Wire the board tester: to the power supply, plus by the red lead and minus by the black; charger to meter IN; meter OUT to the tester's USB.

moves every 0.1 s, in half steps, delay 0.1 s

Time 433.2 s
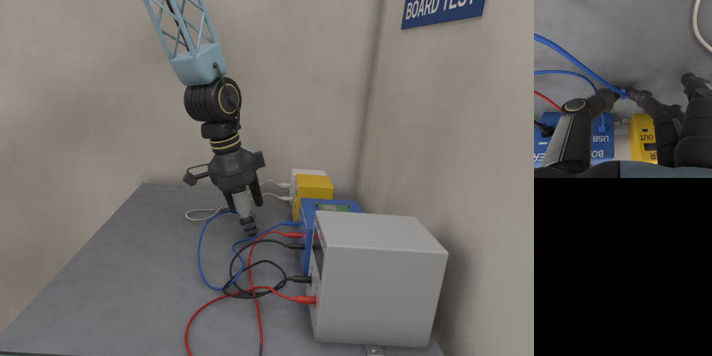C517 R498587454529595513485491598005t500486676i530599674m500513678r470599674e427422413

hold
Rt500498500m500500499
Rm500501499
Rt500496500m500502500
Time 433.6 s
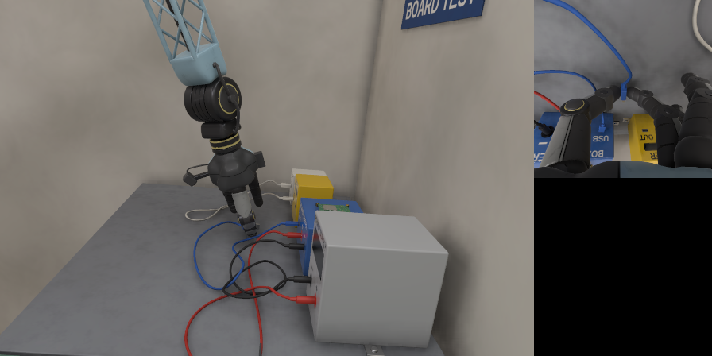C517 R498587454529595513485491598008t500484676i530599674m500515678r470599674e427422413

Rt500496500m500503500
Rt500496500m500501500
hold
hold
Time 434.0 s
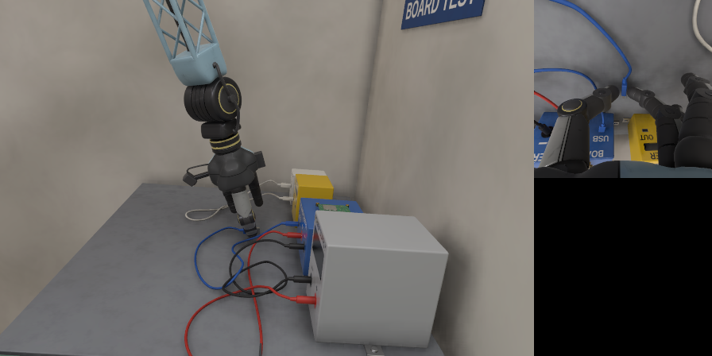C517 R498587454529595513485491598013t500481675i530599674m500517678r470599674e427422413

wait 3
R498500499496498505500t500499501
R496498499493496512500
R497498497491498518500
R497498497490498520500t500501500
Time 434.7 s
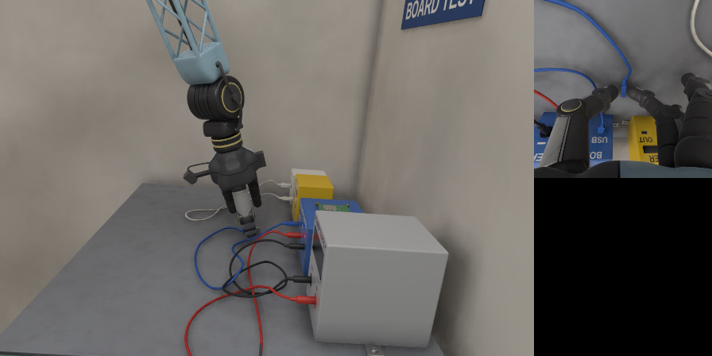C517 R497587453524597510484494598014t500480676i530599674m500517678r470599674e431423408

R494500500491496522500i500512493r500513493
R493500502492496520500i500519489r500519489
R496500499495498513500i500519488r500519488
Ri500513491r500512490
